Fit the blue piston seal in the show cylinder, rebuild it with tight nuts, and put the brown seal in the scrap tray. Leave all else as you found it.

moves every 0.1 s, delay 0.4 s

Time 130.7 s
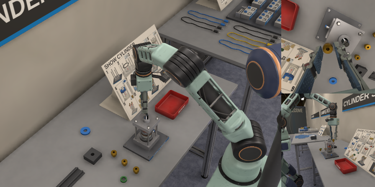C542 R503775526500600500508500400027e531666454

R500499500499446500500
R500499500499445500500
R500499500499444499500
R500499500499445499500e509496509
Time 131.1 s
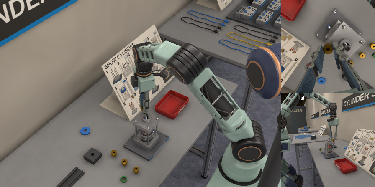C542 R503775526500600500550500414024e535663457

R500499500499446499500
R500499500499445499500
R500499500499445500500
R500498500499445500500
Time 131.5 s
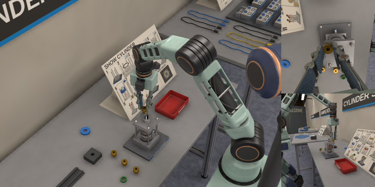C542 R503775526500600501598500479024e541660462

R500498500499446500500
R500498500499446500500
R500498500499444500500
R500498500499445500500e506499506
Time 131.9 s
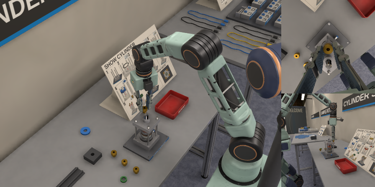C542 R503775526500600501581500558024e546659466

R500498500499445500500
R500497500499446500500
R500497500499445500500
R500497500499444500500
